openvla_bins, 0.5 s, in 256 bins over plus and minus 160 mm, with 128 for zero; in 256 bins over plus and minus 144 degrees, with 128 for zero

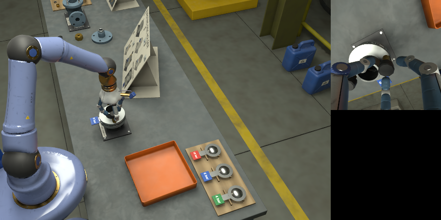R -219 14 1468, 0 69 72, -59 58 -55, 46, tips 0 -31 147, 27 15 147, -27 15 147. Base. Camera 1222, 0 -68 -73

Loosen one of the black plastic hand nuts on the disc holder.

128 128 129 128 128 128 65 128 133 128 125 126 128 132 126 128 128 128 128
